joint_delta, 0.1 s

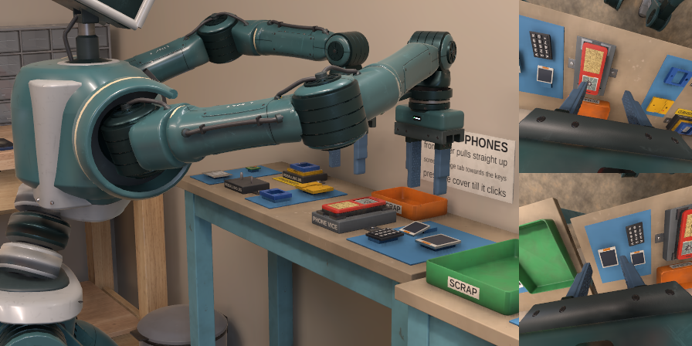R joints 108 53 -95 88 -79 100 -154, 493 -312 115, -1 0 -100, -15 99 0, 50. L joints 112 -4 -104 66 116 -86 75, 475 -76 103, 0 0 -100, -16 99 0, 64. Torso joints 285. Base. Camera -262 -1448 440, 37 90 -22, 92 -38 -2

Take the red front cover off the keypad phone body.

R501500500501500500501500 L474453497459485514513500
